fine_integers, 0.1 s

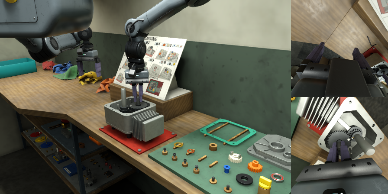R 418 -109 149, 0 0 -100, -36 93 1, 13. L 590 229 193, 0 0 -100, 0 -100 0, 94. Base. Camera -513 -499 521, 88 34 -34, 34 -94 -4
41792,-10863,14919,5782,-30868,-83,1339,59020,22943,19261,31416,-6,-6,9400,0,0,0

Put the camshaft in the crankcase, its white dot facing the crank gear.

41802,-10871,14523,5783,-30869,-85,41,59015,22936,19253,31414,-10,-3,9400,-5,-10,-2
